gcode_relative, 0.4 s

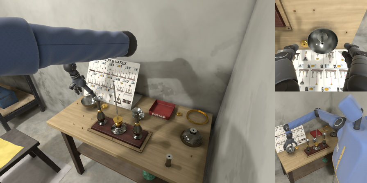R 633 -649 850, 9 -25 -96, 94 35 -1, 147, tips 0 -85 177, 15 84 178, -15 84 178. Base. Camera -375 -378 1493, 67 -50 -54, -61 -79 -2

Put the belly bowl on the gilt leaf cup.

G91 G1 X8.0 Y-9.6 Z-21.7 A0.0 B0.0 C0.0 S146.6
